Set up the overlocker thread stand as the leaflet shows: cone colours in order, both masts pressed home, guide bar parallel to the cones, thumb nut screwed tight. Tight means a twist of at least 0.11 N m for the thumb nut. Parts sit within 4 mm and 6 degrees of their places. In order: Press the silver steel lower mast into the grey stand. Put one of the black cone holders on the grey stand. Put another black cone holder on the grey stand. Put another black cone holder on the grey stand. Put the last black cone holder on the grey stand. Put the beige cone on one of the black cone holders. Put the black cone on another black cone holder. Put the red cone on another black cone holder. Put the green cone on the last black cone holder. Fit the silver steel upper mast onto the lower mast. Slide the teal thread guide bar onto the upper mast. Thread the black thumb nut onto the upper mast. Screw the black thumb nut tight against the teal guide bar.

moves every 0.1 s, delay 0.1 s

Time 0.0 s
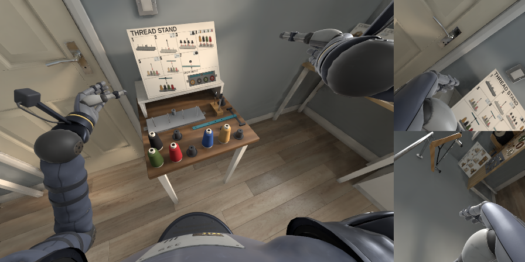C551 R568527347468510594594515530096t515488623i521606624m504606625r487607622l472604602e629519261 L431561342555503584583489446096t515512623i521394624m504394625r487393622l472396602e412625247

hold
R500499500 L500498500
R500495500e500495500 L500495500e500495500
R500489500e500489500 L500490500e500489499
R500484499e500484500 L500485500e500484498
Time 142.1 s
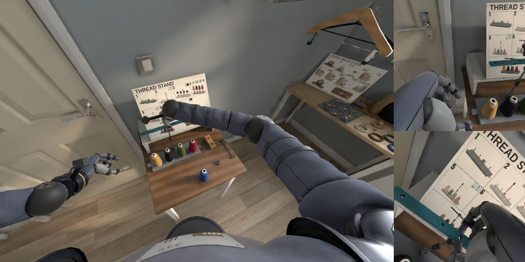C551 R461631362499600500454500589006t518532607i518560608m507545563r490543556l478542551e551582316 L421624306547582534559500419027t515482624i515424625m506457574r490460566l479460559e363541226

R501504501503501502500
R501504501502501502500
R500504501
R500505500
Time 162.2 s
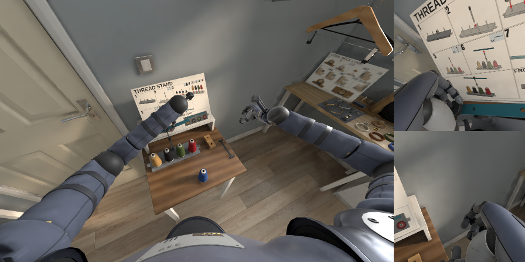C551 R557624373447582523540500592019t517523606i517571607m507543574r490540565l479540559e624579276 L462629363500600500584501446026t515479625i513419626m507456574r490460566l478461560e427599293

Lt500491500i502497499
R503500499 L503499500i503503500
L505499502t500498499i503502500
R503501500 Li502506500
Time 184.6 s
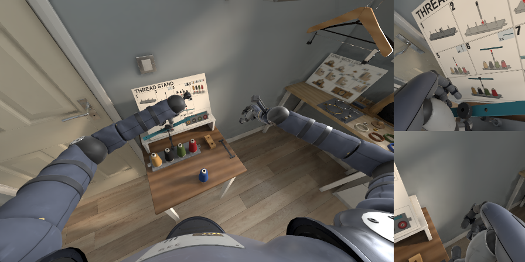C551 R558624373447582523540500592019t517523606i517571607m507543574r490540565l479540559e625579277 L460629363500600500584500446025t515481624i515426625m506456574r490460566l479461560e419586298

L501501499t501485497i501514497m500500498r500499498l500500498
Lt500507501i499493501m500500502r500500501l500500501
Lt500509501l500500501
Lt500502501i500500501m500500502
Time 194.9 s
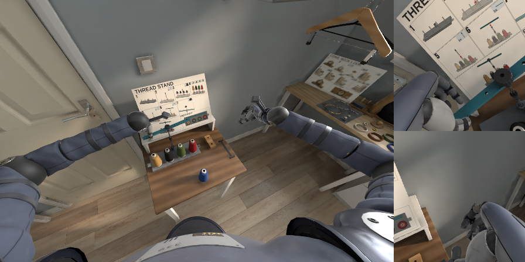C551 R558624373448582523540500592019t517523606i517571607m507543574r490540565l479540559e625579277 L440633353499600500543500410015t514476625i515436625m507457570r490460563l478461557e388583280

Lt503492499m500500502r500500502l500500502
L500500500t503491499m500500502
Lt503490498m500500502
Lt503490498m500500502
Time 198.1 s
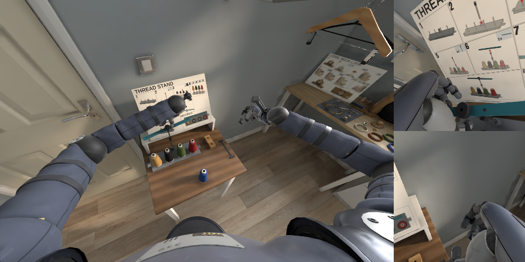C551 R558624373447582523540500592019t517523606i517571607m507543574r490540565l479540559e625579277 L461629363500600500584500446026t515482624i515425626m507457574r490460566l478461560e419586299

L500501498t500497500i500504500m499500500r499500500l501500500
Lt500488498i501511498m500500498r500500498l501500498
Lt499504501i499495501m500500501r500500501l500500501
hold
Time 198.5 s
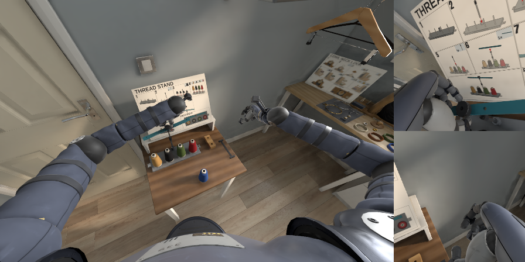C551 R558624373448582523540500592019t517523606i517571607m507543574r490540565l479540559e625579277 L461630362500600500584500446016t516475624i516432625m506457573r490460565l479461559e419586298

Lt500500501i499500500
Lt501487497i501514497m500500498r500500498l500500499
Lt502477494i503523494m500500497r500500497l501500497
Lt499500500i500498501m500500501r500500501l500500501
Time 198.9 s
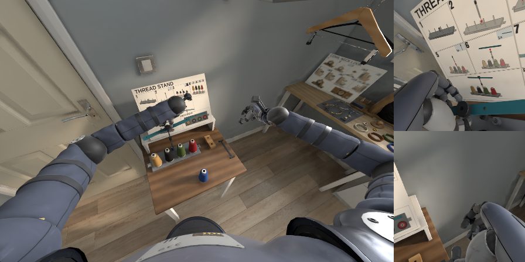C551 R558624373448582523540500592019t517523606i517571607m507543574r490540565l479540559e625579277 L461630362500600500584500446014t515474624i515433624m506457574r490460565l479461559e419586298

Lt500492498i501505499m500500501r500500501l500500501
Lt501482495i502515495m500499498r500499498l500499499
L500500500500502501500t502476492i503522492m500500497r500500497
L500500500500511501500m500500497r500500497
L499500500500521500500t502480494i503519494m500500497r500500497l501499498
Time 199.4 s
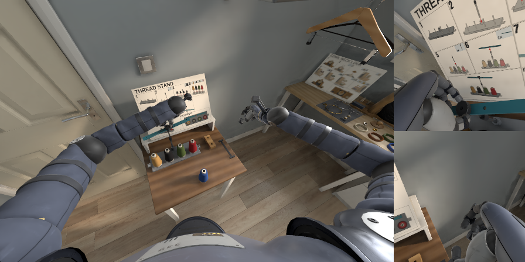C551 R558624373448582523540500592019t517523606i517571607m507543574r490540565l479540559e625579277 L461630362500600500584500445011t516472624i515434624m507456571r490459563l479460557e419586298

L499500499500532499500t500488497i502512497m500500497l501499498e469493490
L499500499500540499500t499486496i502514496m500500497r500500497l500500498
L499500500500543500500t498483495i503516495m500500497r500500497l500500498
L500500500500544500500t495481494i503519494m500500497l500500498
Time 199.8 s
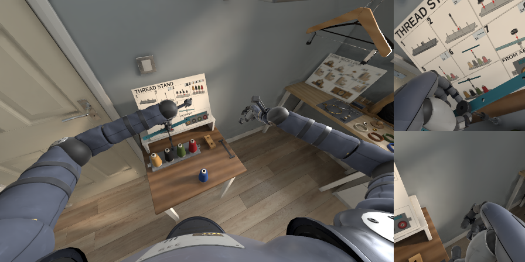C551 R558624373447582523540500592019t517523606i517571607m507543574r490540565l479540559e625579277 L461630362500600500553500415010t520471624i515434625m507457567r490460560l479459555e408583295

L501500500500544500500t493479493i504522492m500500497r500499498l500499498e468488484
L499500500500541499500i504522492m500499498l500499498
L497500500500526499500i504522492r499499499
Lt493481493i504522492m500499499r499499499
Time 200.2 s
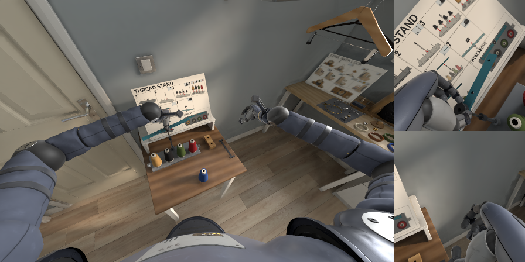C551 R558624373447582523540500592019t517523606i517571607m507543574r490540565l479540559e624579277 L462629362499600500494500400006t521467623i516437624m507456564r490459557l478458552e395579288

hold
L495500500500500500500t492481493r500499499l500500499
Lt494480492r500499499
L498500500500500500500
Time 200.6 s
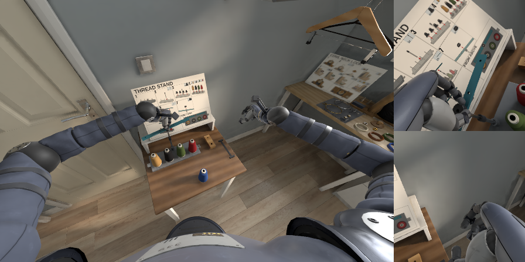C551 R558624373447582523540500592019t517523606i517571607m507543574r490540565l479540559e624579277 L462629362500600500485500401002t519466623i519442624m507455563r490458556l478458551e393579287

hold
Lt500480492r500499500
Li500512495
Lt502483494
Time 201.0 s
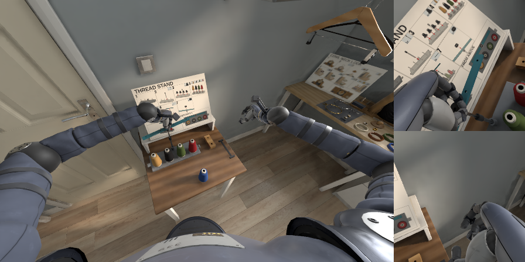C551 R558624373447582523540500592019t517523606i517571607m507543574r490540565l479540559e624579277 L463630361500600500484500401000t516460621i520454619m507455563r490457556l478458551e394579288

L495499505t502482493i500507497
Lt502483493
R499500500 L494499504t502491496i500499500m500500502r500501502l500501501
Lt500509501i498483505m500502507r500501504l501501503
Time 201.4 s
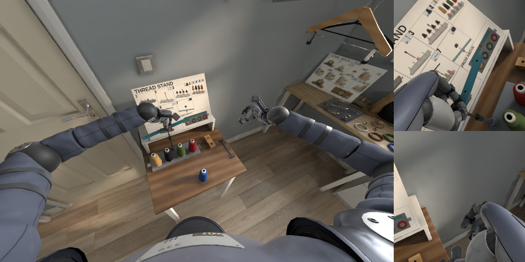C551 R558624373447582523540500592019t517523606i517571607m507543574r490540565l479540559e624579277 L463630362500600500484500401000t515460622i519454620m507455563r490457556l478458551e394579288

Lt499520502i497472506m500503509r500504507l501502507
Lt499521502i497469507m499501508r500502508l501501505
Lt499514501i496468505m499499505l500501502
Lt500505500i497481501l500500502
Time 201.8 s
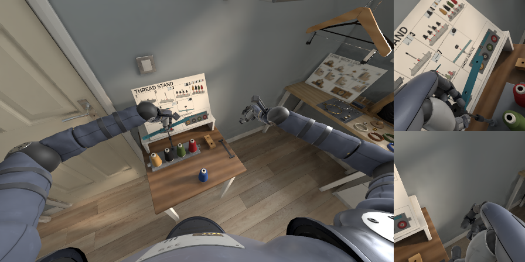C551 R558624373447582523540500592019t517523606i517571607m507543574r490540565l479540559e624579277 L463629362500600501484501401015t514476624i517435625m507458572r490460563l479460557e394579288

Li499499499
Li500506500
Lt501499500i501508500l500500501
R501500500
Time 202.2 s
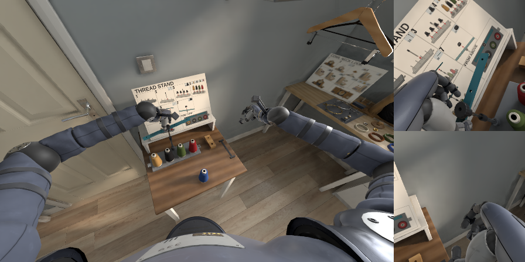C551 R558624373448582523540500592019t517523606i517571607m507543574r490540565l479540559e625579277 L462629362500600500484500401027t514481624i515422626m506457574r490460566l478460558e394579287

hold
hold
L497491500t500501501i500499500l501501501
L493482499500498500500
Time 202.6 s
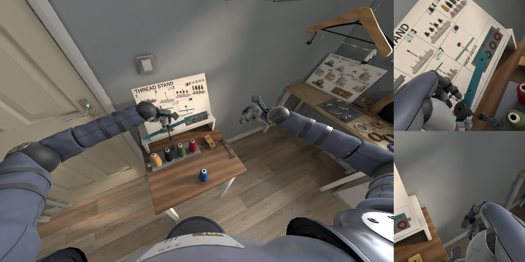C551 R558624373448582523540500592019t517523606i517571607m507543574r490540565l479540559e625579276 L462629362500600500485500401024t515480624i516426626m506457574r490460566l478460559e394579287

L490483497500494500500
L489491494500489500500i499500500
R499500500 L487497492500485500500
R499500500 L484500490500483500500i499501500
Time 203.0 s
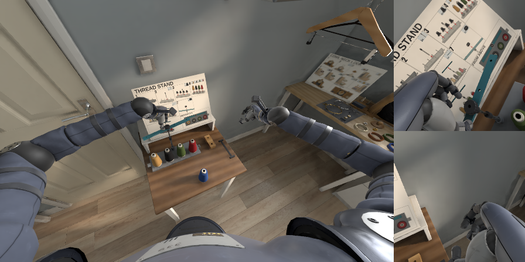C551 R558624373447582523540500592019t517523606i517571607m507543574r490540565l479540559e625579277 L458624361500600500493500400026t515481625i515425626m506457574r490460566l479461560e392577287

L482500490500483501500i500501500
R499499500 L482500490500482501500t500499499
L483500490500482500500e496499497
L483500490499483500500
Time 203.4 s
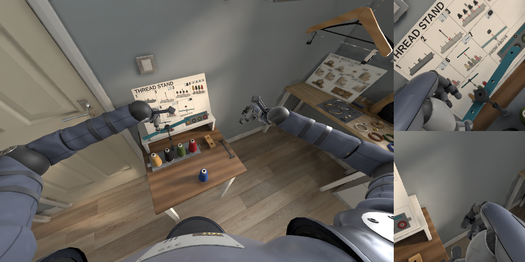C551 R558624373448582523540500592019t517523606i517571607m507543574r490540565l479540559e625579277 L451624357500600501519501402025t515481625i515425626m506457574r490460566l479461560e390578284

L483500490499483500500
L485501490500483500500
L487502492500484500500
L489505494499486500500
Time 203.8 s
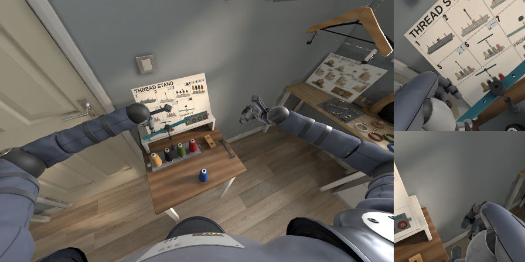C551 R558624373448582523540500592019t517523606i517571607m507543574r490540565l479540559e625579277 L444624353500600500543500410025t515480624i515425626m506457574r490460566l479461560e388578282

L492511495499491501500
L495515496
L497518498
L498518499500500500500
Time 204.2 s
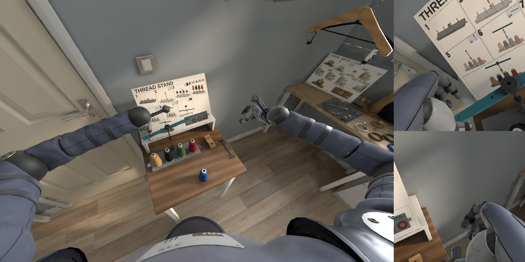C551 R558624373448582523540500592019t517523606i517571607m507543574r490540565l479540559e625579277 L441627350500600500555500417025t515480624i515425626m506457574r490460566l479461560e389581281

L500511500
hold
hold
hold
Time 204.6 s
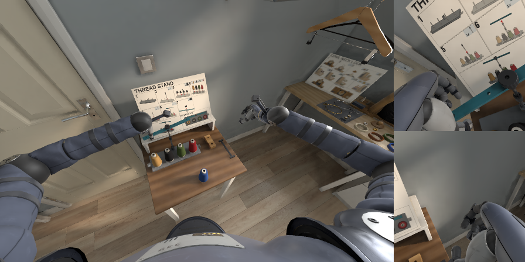C551 R558624373448582523540500592019t517523606i517571607m507543574r490540565l479540559e625579277 L440632350500600500555500417025t515480624i515425626m506457574r490460566l479461560e389583281

hold
Lt500497500i500506499
Lt500491500
Lt500496501i500506500
Lt500497500i500504500
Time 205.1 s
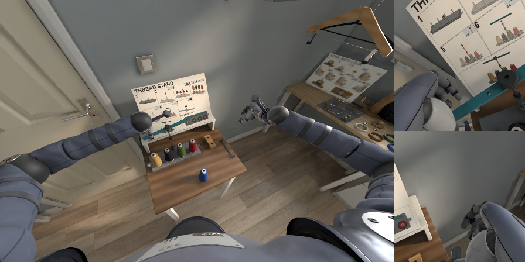C551 R558624373448582523540500592019t517523606i517571607m507543574r490540565l479540559e625579277 L440632350500600500555500417020t515477624i515429625m506457574r490460566l479461560e389583281

Lt500497500i500504500
Lt500497499
Lt501490498i501510498m500500499r500500499l500499498
Lt500497499i500503499m501500500r500500501l500499500
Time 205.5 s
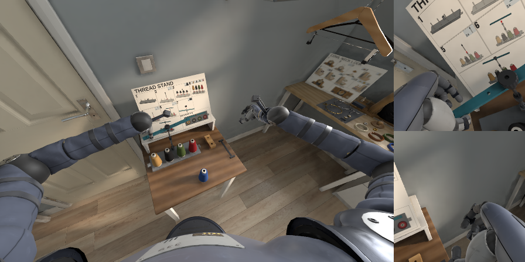C551 R558624373448582523540500592019t517523606i517571607m507543574r490540565l479540559e625579277 L440632350500600500555500417013t515473624i515433625m506457574r490460566l479461560e389583281

Lt501489497i501510497m500500498r500500498l500500498
Lt501481494i502515494m500500497r500500497l500500497
Lt502478492i503518493l501500497
Li503517494m500500497r500500497l501499497
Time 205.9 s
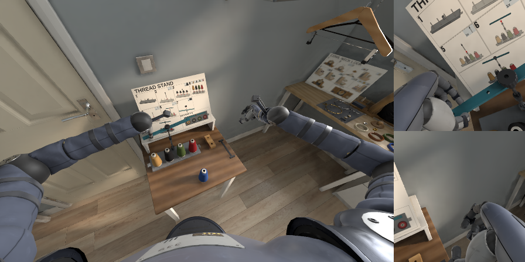C551 R558624373448582523540500592019t517523606i517571607m507543574r490540565l479540559e625579277 L440632350500600500555500417005t515469623i516440623m506457572r490460564l479461558e389583281

Lt502481494i502515495m500500497r500500497l501499498
L500500503500504499500t501485495i501512496m500500497l500500498
L501500505500508499500t501489497i501508498m500500497r500500497l500500498
L500500506501509500500t501492498i501504499m500500497l500500498e495493498
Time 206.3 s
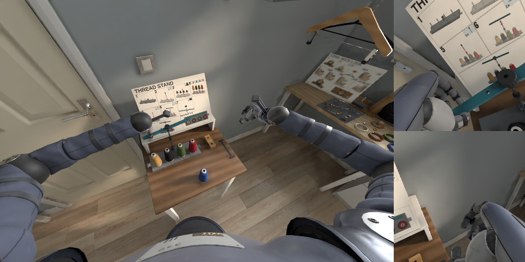C551 R558624373447582523540500592019t517523606i517571607m507543574r490540565l479540559e625579277 L440632351500600500553500415005t515469623i516441624m506456568r490460560l479460554e389583281

R501501500 L499500507501509500500t501495499i500501500m500500497r500499497l500499498
L499500506500506500500t501496499i500499500m500499498
R501501501 Lt501496499i499497500m500499500r499498500l500499500
Lt501496500i499496501m500500502r499499502l500500502
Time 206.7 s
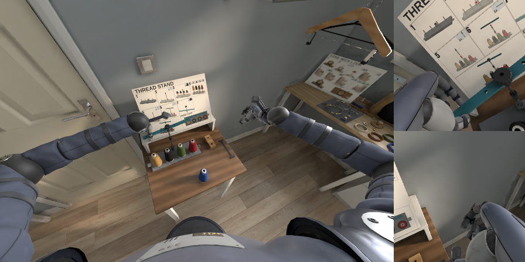C551 R558624373448582523540500592019t517523606i517571607m507543574r490540565l479540559e625579277 L440633352500600500543500410008t514472624i516441624m506456565r490459557l479459552e387581280

Lt501498500i499495501m500501509r500501508l501502507
Lt502502500i500492501
L499500503500499500500t502508499i500488500l500501504
R499500501 L498499503500498499500t503508499i500490500r500500502l500500502
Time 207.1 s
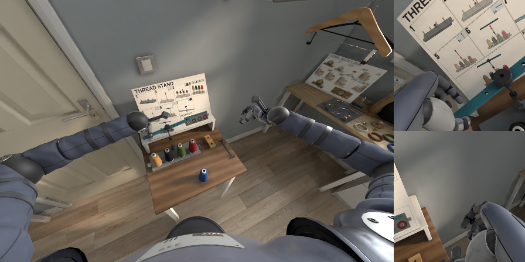C551 R558624373448582523540500592019t517523606i517571607m507543574r490540565l479540559e625579277 L440632353500600500543500410015t514476625i515435625m506457572r490460564l479461558e387581280

L499492502t502506499m500500501
L500484500500499500500
L504481501500498500500t500499500
L508483503500495500500t499498500
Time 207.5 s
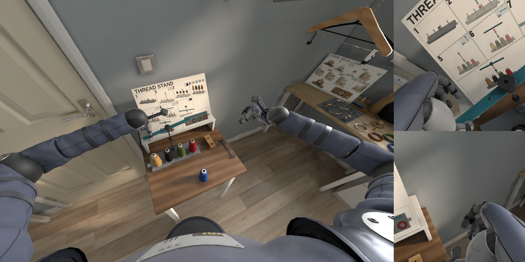C551 R558624373448582523540500592019t517523606i517571607m507543574r490540565l479540559e625579277 L440629353501600500545500411028t516484624i515425625m506457574r490460566l479461560e387579280

L514489507500490500500
L519495510500485500500
L523498511500482500500
L525499512500481501500
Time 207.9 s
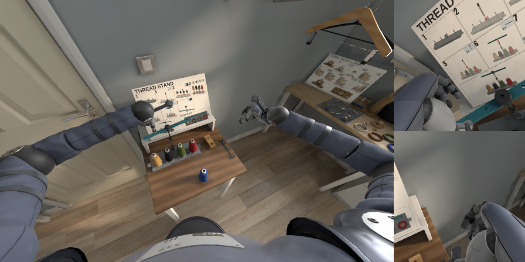C551 R558624373448582523540500592019t517523606i517571607m507543574r490540565l479540559e625579277 L445624356501600500557500418027t515482624i515425625m506457574r490460566l479461560e394580287

L525499512500481501500
L524500511500482500500e538501521
L520502509500484500500e534500517
L515505507500487500500e528501512
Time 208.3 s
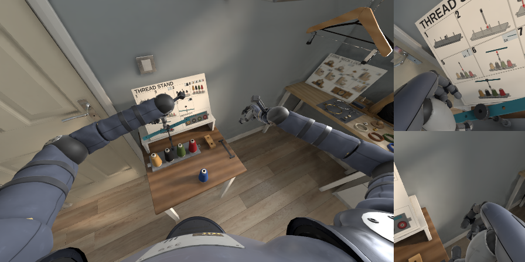C551 R558624373448582523540500592019t517523606i517571607m507543574r490540565l479540559e625579277 L456624361501600500577500436027t515482624i515425625m506457574r490460566l479461560e410581296

L509511504500492500500
L504515502
R500500499 L502511500
L501504500
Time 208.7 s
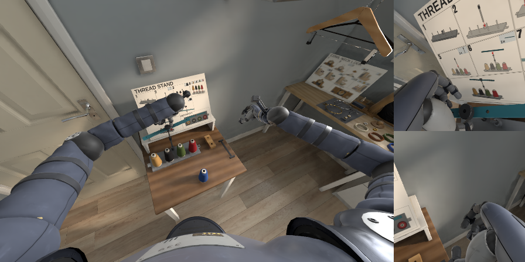C551 R558624373448582523540500592019t517523606i517571607m507543574r490540565l479540559e625579277 L460628363500600500585500447027t515482624i515425625m506457574r490460566l479461560e418583299

hold
hold
L500500499t500497500i500502500
L500501497500501501500t500495500i500505500
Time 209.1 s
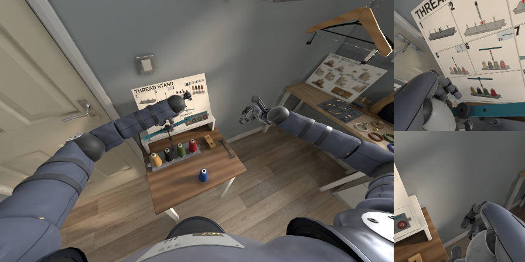C551 R558624373447582523540500592019t517523606i517571607m507543574r490540565l479540559e625579277 L461629363501600500585500447027t515482624i515425625m506457574r490460566l479461560e418584299

Lt500498500i500502500
R499500500 Lt500494499i500506499m500500499l500500499
Lt501485497i502515497m500500497r500500497l500500498
Lt500498500i500503500m500499500r499500500l501500500
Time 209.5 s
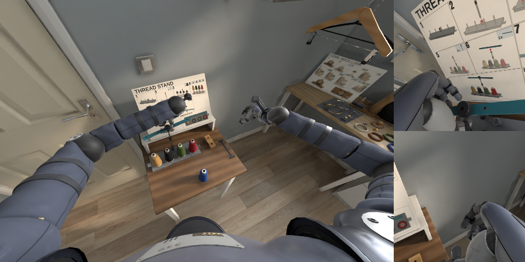C551 R558624373447582523540500592019t517523606i517571607m507543574r490540565l479540559e625579277 L461629362500600500584500446018t515477623i515430625m506457573r490460566l479461559e418584299

Lt499505501i499494501m500500501r500500501l500500501
Lt499507501i499492501
Lt500494499i500506499r501500500
Lt501482496i502519495m500500497r500500497l501500497
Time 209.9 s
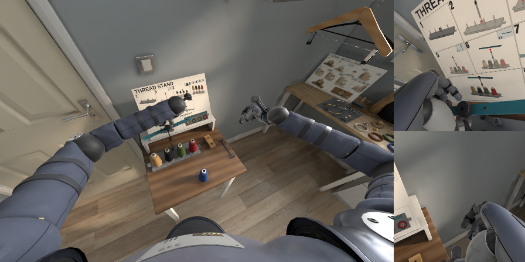C551 R558624373448582523540500592019t517523606i517571607m507543574r490540565l479540559e625579277 L461629362500600500584500446022t515479624i515428625m507457574r490460566l478461560e418584299

Lt500497500i500501500m500500501r499500500l501500500
Lt500499501i500499501m500500501r500500501
Lt501490498i501508498m499500500r500499500l500499500
Lt502480494i503520494m500500497r500500497l500500497
L500500500500505500500t502477492i503522492
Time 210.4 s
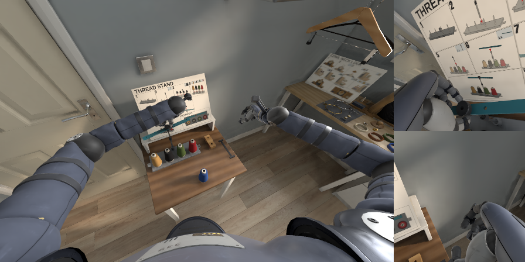C551 R558624373447582523540500592019t517523606i517571607m507543574r490540565l479540559e625579277 L461629362500600500584500446012t515473624i515434625m506457573r490459565l479460559e418584299

L500500500500515500500t502476492i503522492m500500497r500500497l501500497
L499500500500527500500m500500497r500500497l501499498
L500499500500537500500t501480494i503520494m500500497l501499498
L500500500500542500500t500479493i504521493m500500497r500500497l500500498e464490486
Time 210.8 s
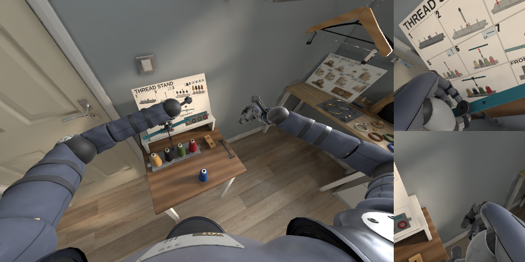C551 R558624373447582523540500592019t517523606i517571607m507543574r490540565l479540559e625579277 L461629362499600500566500425010t518471624i515435624m506457569r490460561l479460555e413583297

R501500500 L500500500500544499500t497478492i504523492m500500497l500500498
L500500500499544499500m500500497r500499497l500500498
L500500500499544500500t492479493m500500497l500499498
L498499500500534500500e479490488
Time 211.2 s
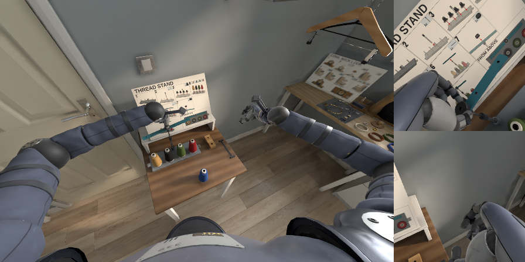C551 R558624373447582523540500592019t517523606i517571607m507543574r490540565l479540559e625579276 L461629362499600499508500400008t522469623i515435625m507457565r490459558l479460552e399579291

R498499499 L495499500501516499500
Lt492483493m500499499r499499499l500499499
hold
L495500500500500500500t491484493i504522491m500498499r500499499
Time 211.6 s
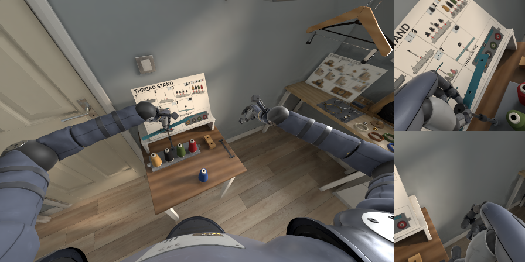C551 R558624373447582523540500592019t517523606i517571607m507543574r490540565l479540559e625579277 L461629362500600500485500401005t521467623i515437624m507456563r490459557l478459551e393577288

hold
L495499500t490484494r500498499
L499500499500500500500
hold
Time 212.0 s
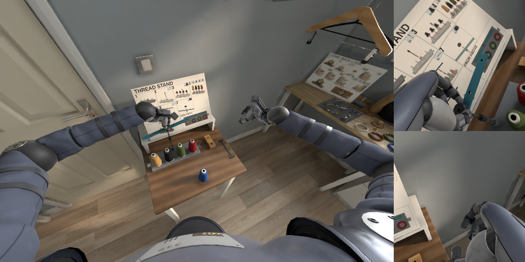C551 R558624373447582523540500592019t517523606i517571607m507543574r490540565l479540559e624579277 L462629362500600501484501401006t521467623i515437624m507455563r490457556l478458551e393577287

L496500500t492481493i504522491
hold
Lt496483494i503517493
Lt500495498i500503499
